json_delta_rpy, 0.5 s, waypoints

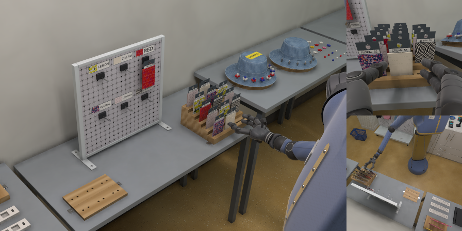R 460 -998 845, 89 -46 -5, -46 -88 -12, 85, tips 0 -55 177, 15 53 178, -15 53 178. Base. Camera 221 834 2076, 26 -79 -56, -94 -34 5

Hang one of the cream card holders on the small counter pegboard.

{"arm": {"position": {"x": 26.4, "y": -12.0, "z": -0.2}, "thumb": {"thumb_x": 0.0, "thumb_y": -0.3, "thumb_z": 0.0}, "index": {"index_x": 0.0, "index_y": -0.4, "index_z": 0.0}, "middle": {"middle_x": 0.0, "middle_y": 0.5, "middle_z": 0.0}}}
